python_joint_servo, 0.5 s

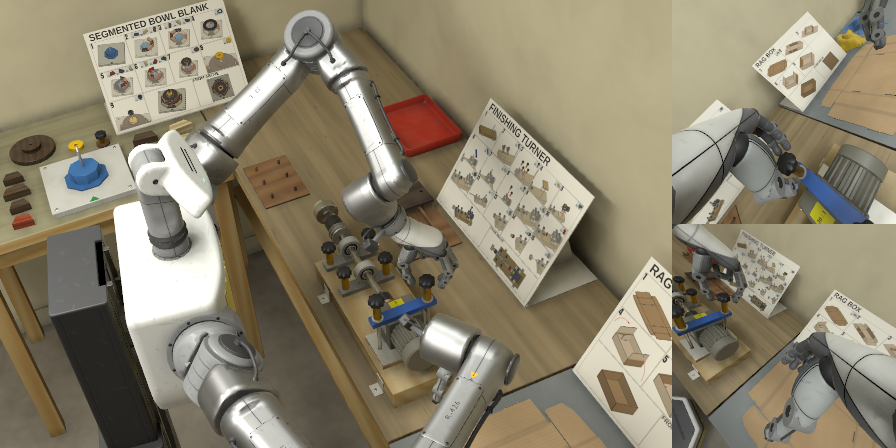R joints 55 91 -45 119 -80 62 -159, 476 -264 248, -22 12 -97, 89 43 -14, 89, tips 10 -2 134, 25 104 136, 6 104 135, -12 104 131. L joints 117 47 -104 119 -110 54 -89, 518 16 213, -1 -1 -100, -96 29 0, 43, tips 14 -21 134, 26 -80 136, 7 -81 135, -11 -44 66. Torso joints 712. Base. Camera 127 -1173 1492, 14 73 -66, 96 -26 -9
right.servo_j([0.955, 1.580, -0.790, 2.069, -1.390, 1.074, -2.772])
right.gripper.move(0.089)
right.move_thumb(0.010, -0.002, 0.134)
right.move_index(0.025, 0.104, 0.136)
right.move_middle(0.006, 0.104, 0.135)
right.move_ring(-0.012, 0.104, 0.131)
left.servo_j([2.043, 0.818, -1.820, 2.073, -1.927, 0.936, -1.557])
left.gripper.move(0.043)
left.move_thumb(0.014, -0.021, 0.134)
left.move_index(0.026, -0.080, 0.136)
left.move_middle(0.007, -0.081, 0.135)
left.move_ring(-0.011, -0.044, 0.066)
torso.move(0.712)
base.move(0.000, 0.000, 0.000)

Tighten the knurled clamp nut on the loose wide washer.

right.servo_j([0.958, 1.578, -0.791, 2.069, -1.392, 1.076, -2.768])
right.move_middle(0.006, 0.105, 0.135)
right.move_ring(-0.012, 0.105, 0.131)
left.servo_j([2.084, 0.532, -1.826, 1.827, -1.579, 1.485, -0.750])
left.gripper.move(0.041)
left.move_thumb(0.014, -0.023, 0.134)
left.move_middle(0.007, -0.079, 0.135)
left.move_ring(-0.011, -0.044, 0.071)
